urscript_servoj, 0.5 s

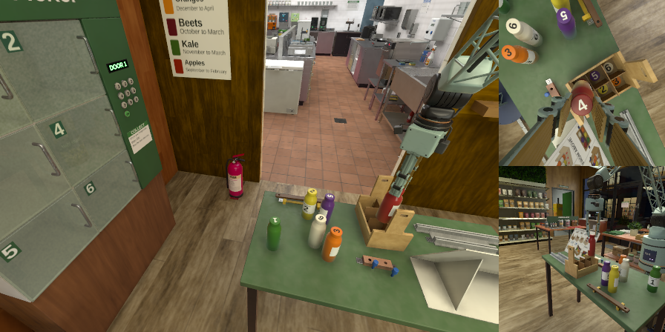R joints 11 33 99 0 48 -66, 784 -142 297, 0 0 -100, 82 -57 0, 40. Torso joints 147. Base. Camera 65 231 814, 79 20 -57, 24 -97 0
servoj([0.1860, 0.5711, 1.7351, -0.0018, 0.8370, -1.1460])
rq_move(197)
set_torso([0.147])
set_base([0.000, 0.000, 0.0000])

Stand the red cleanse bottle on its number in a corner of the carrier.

servoj([0.1858, 0.6635, 1.7957, -0.0015, 0.6838, -1.1456])
rq_move(212)
set_base([0.000, 0.000, 0.0001])
